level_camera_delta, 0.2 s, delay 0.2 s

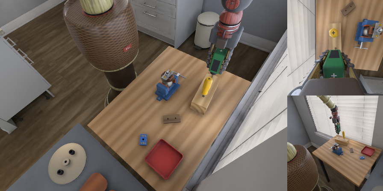R 237 542 481, 2 100 -1, -84 2 54, 42. Camera 737, -11 83 54, 99 13 0

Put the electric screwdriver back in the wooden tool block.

R499541500500500500490
